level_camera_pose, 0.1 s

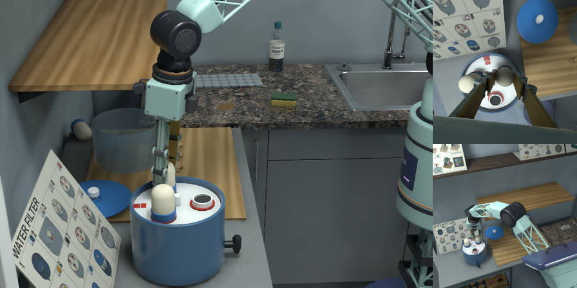R -119 734 1336, -10 99 3, 27 0 96, 52. Camera 946, 0 45 90, 100 0 0
R470684584490599503527500596052

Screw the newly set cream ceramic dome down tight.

R470684584492599506557500582040
